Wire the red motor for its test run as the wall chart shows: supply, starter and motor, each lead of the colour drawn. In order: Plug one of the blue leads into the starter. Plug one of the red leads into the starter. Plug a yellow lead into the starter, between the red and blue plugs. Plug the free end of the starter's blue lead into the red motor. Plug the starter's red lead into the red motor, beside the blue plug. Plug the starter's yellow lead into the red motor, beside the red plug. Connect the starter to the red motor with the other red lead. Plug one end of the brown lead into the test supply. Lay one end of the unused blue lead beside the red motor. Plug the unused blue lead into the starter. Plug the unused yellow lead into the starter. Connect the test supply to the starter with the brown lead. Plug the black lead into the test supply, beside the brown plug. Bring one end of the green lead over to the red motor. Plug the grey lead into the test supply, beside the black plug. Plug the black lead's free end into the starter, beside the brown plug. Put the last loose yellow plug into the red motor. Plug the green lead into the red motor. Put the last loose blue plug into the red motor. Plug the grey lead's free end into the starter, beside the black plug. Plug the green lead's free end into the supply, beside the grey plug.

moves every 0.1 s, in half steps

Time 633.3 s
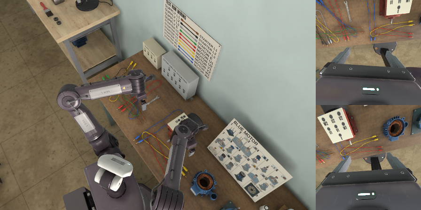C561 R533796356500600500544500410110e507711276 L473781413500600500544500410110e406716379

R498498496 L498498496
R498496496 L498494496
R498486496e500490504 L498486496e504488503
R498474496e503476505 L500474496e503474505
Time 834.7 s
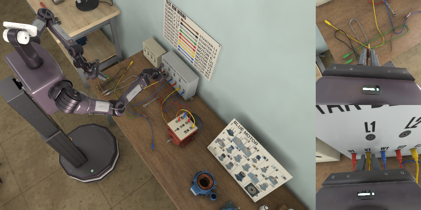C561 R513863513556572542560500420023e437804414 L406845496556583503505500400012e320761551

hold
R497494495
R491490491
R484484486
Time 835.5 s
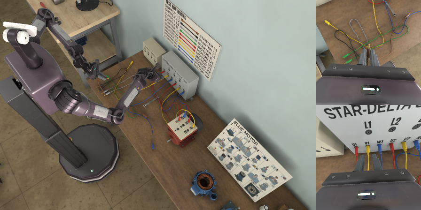C561 R504853506555573540558501418023e435808403 L406845495556583503505500400012e320761551

R458450460498518514500
R460462446496526520500
R460478433495538522500
R459494420494548521500
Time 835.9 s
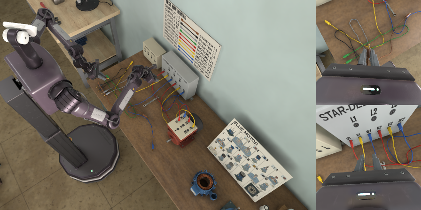C561 R495846494552582526536506407023e429813399 L406845496556583503505500400012e320761551

R458506409494554519500
R459512402494558514500
R460514401494560510500
R461518403494558505500
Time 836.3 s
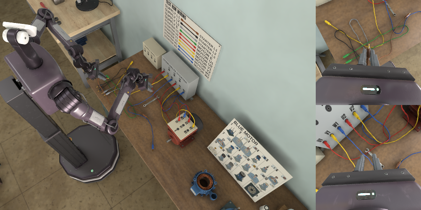C561 R486849473549587500493504400023e427814390 L406845496556583503505500400012e320761551

R465522410494554501500
R468530417493550499500
R472538425494544496500
R473544431494540496500
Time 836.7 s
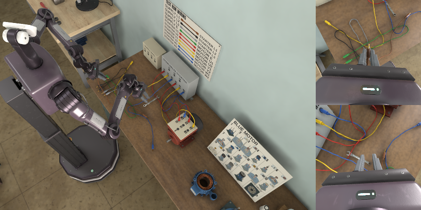C561 R480856455547586479459500409023e431811380 L406845496556583503505500400012e320761551

R475546435495536494500
R478544442495532494500
R482538449495528494500
R485528461497522495500
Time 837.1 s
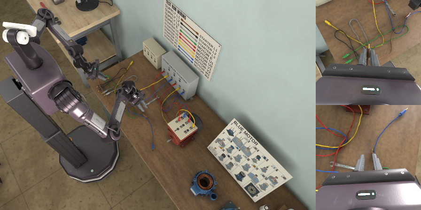C561 R476865444545583466440500420023e432809376 L406845495556583503505500400012e320761551

R489518474498514496500
R493508486498508496500
R497502495
R499498498500500500500
hold
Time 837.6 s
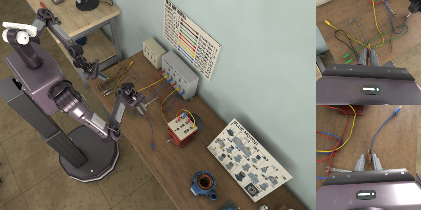C561 R474867441544581462434500424023e432808375 L406845496556583503505500400012e320761551

hold
R501510502
R503524501
R504534500501500502500
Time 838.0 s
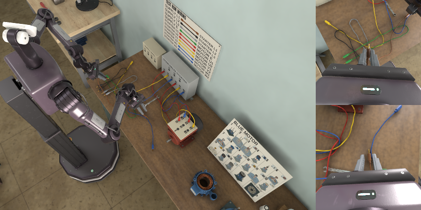C561 R475871441544581462435500424023e432809376 L406845496556583503505500400012e320761551

R507540501
R505534502
R504524500
R506512504
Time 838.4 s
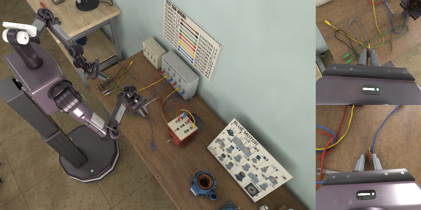C561 R477878441543582462434500424023e430811378 L406845496556583503505500400012e320761551

R508506507
R506502508
R504504505
R501504502
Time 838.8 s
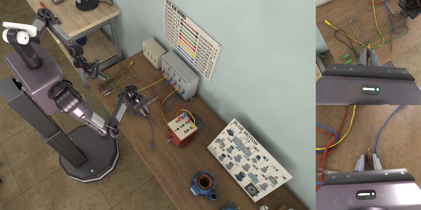C561 R478879443544582462435500424023e429812380 L406845496556583503505500400012e320761551

hold
R499500498
R499500498
hold
hold
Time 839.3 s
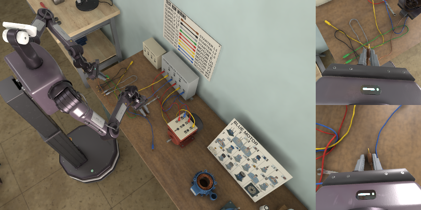C561 R478879443544582462435500424023e429812381 L406845496556583503505500400012e320761551

R497498499500500500477
hold
hold
hold
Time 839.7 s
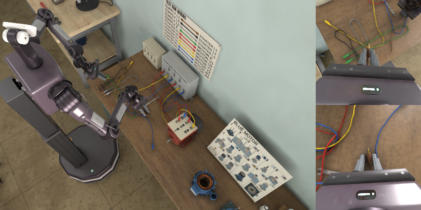C561 R478879443543582462435500424023e429812381 L406845496556583503505500400012e320761551

hold
hold
hold
hold
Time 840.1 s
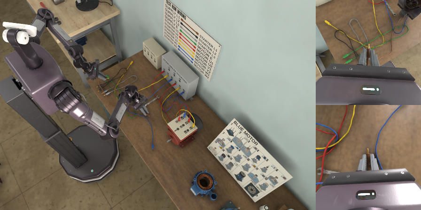C561 R478879443544582462435500424011e429812381 L406845496556583503505500400012e320761551

R499496498
R497490499
R498480501 L500498500
R497466504501498502500 L502498504
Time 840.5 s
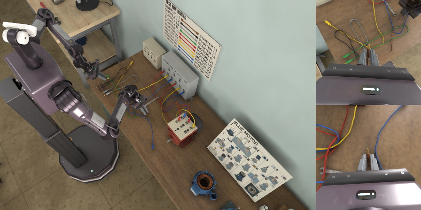C561 R478876443543582463435500424011e430811380 L406845496556583503505500400012e320761551

R496448511502492504500 L508500512504500500500
R499432516503482505500 L517500525507500501500
R502418521504472509500 L527498542512498501500
R503408530505462511500 L540498558516498501500e527488500
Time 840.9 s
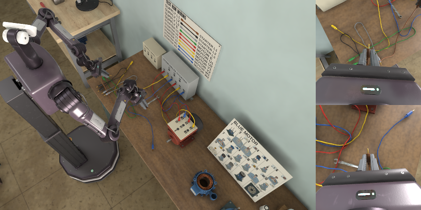C561 R478860448544586473449499414011e430810377 L411845503556583509506507400012e322761551

R506400535505454511500e475514499 L548498570519498502500e533486499
R508398539507448510500 L551498577519498502500e534488497
R507402541507448505500 L551498577516496501500e531492496
R505408551505448502500 L550498576512492501500e528496498
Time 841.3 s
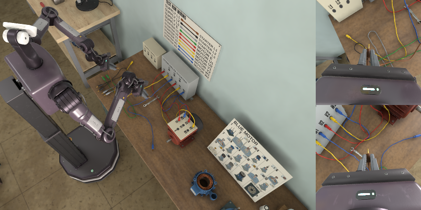C561 R480838457545589495486502401011e424815378 L423845520554581521508520402012e329758551

R502424564507446501500 L547498573504486498500e522500496
R499448580508448498500 L542498571492476497500e517500498
R495468589506452495500 L535498563484470495500
R494482588505458493500 L528498553479470493500
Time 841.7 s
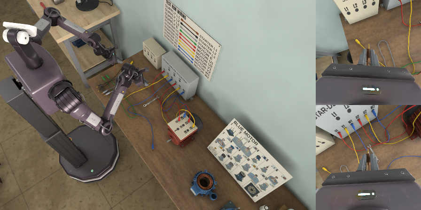C561 R480828475544588517524506403011e418818391 L432845535552582525527512404012e333758550

R493492572506466495500 L519500540479474494500
R492496548506478495500 L512498525485482496500
R494498525503488496500 L508496512492490497500
R497498508502494499500
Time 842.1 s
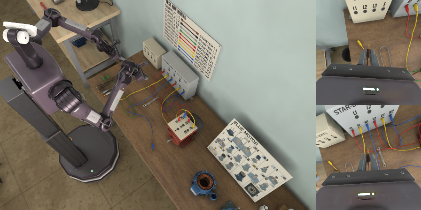C561 R479828485544586526539507408011e417819398 L435845541551583522538501408012e332760550

L499498498500498500500
hold
hold
hold
hold
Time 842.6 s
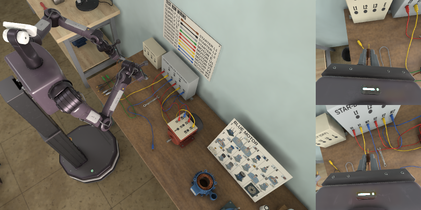C561 R479828485544586526539508408011e416819398 L435845541551583523539501408012e333760550

R501500497
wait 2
R498498496
hold
B500500499
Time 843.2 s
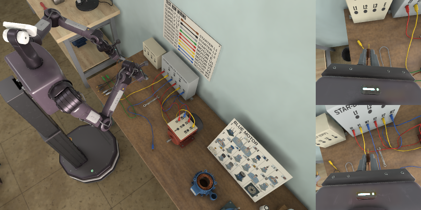C561 R479828485544586526539508408011e416819398 L435845541551583523539501408012e333760550

B500500490
B500502475
B500503462
B500503461
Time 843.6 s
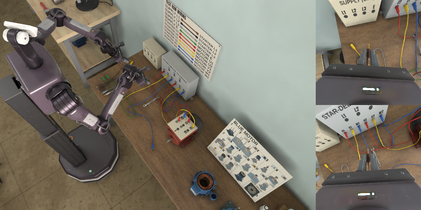C561 R483828474546586522531508405011e414819394 L444845533553583518531501405012e341760550

B500503472
hold
hold
hold
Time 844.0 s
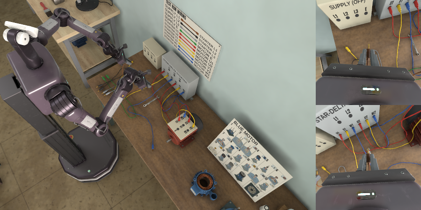C561 R485828470546586521528508404011e411819391 L448845530553583517528501404012e347760551

hold
hold
R507498510499496498500 L503500512500496500500
R514498529500490496500 L508502530500490500500
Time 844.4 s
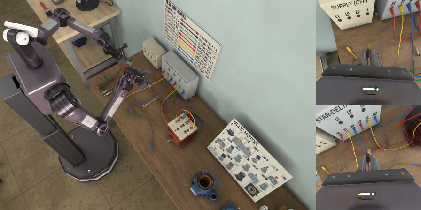C561 R486828472547586522530507405011e412819391 L448845532553583518530501405012e347760551

R525498555501482493500 L513504554501482497500
R535500572500476491500 L516508574501476497500
R539500579498472492500 L519510584500472496500
R536502578499472489500 L518514582502472495500e520510490
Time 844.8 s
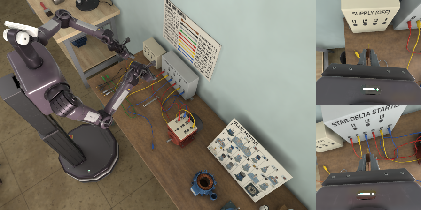C561 R494828488547583529548504412011e417815401 L452848549550582528547500412012e348762550

R534508570499478489500 L517520572504476494500e523510489
R533520557500482491500 L517522561504482494500
R527532542502488495500 L517530543503488496500
R525542532501492497500 L518538531501492497500
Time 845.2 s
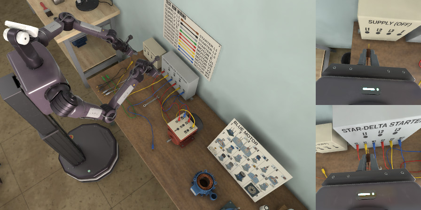C561 R501834500547581534558501418011e423811408 L457855562549580535558500418012e353765547

R523544524 L518540522
R522542518501498497500 L515536517502498499500
R515532513501498497500 L511524513
R507518505500498500500 L505514506
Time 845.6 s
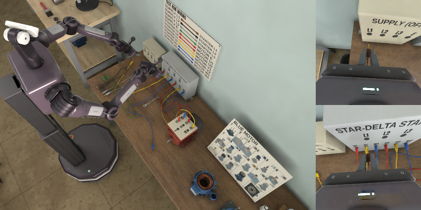C561 R506843504548580535559500420011e426808411 L460862566549579536559500419012e357770543

R501506502500498500500 L501506502500498500500
hold
hold
hold
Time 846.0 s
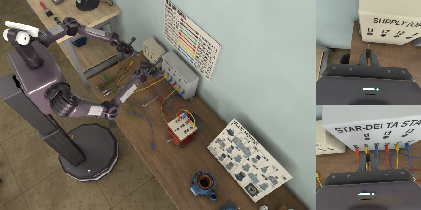C561 R506844505547581536560500420011e426808412 L460863566549579537560500420012e358771543

R504498500 L504496500
R510496506 L510496506501502497500
R514496511 L516496510
R517496512 L518498514
